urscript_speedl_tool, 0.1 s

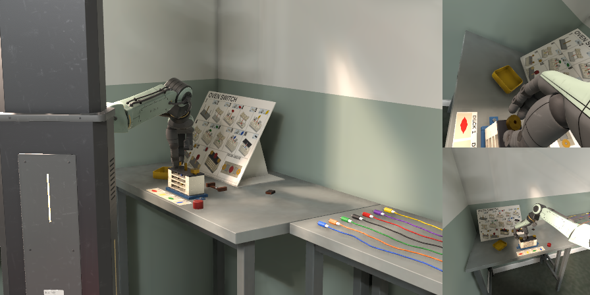R -142 451 2152, 0 100 0, 4 0 100, 31, tips 19 31 149, 31 81 150, 8 81 149, -13 48 79. Base. Camera 545, 0 19 98, 100 0 0

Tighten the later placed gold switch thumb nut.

speedl(in_tool([0.000, 0.000, 0.000, 0.02, 0.04, -1.31]), a=5)
rq_move(187)
set_thumb([0.000, 0.000, 0.000])
set_index([0.000, 0.000, 0.000])
set_middle([0.000, 0.000, 0.000])
set_ring([0.000, 0.000, 0.000])
set_base([0.000, 0.000, 0.00])
